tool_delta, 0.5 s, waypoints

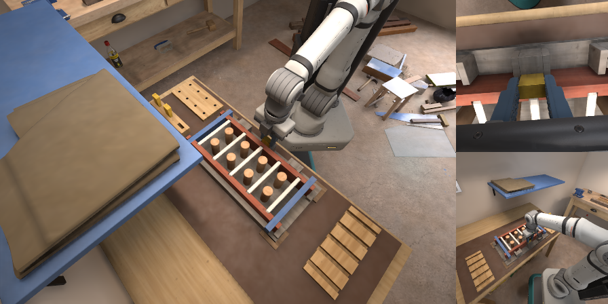R 128 578 374, -1 100 0, 69 1 -73, 29. Base. Camera 683, -1 87 49, 100 1 0

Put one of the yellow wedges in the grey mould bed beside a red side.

R499500512500500500471 B500500500
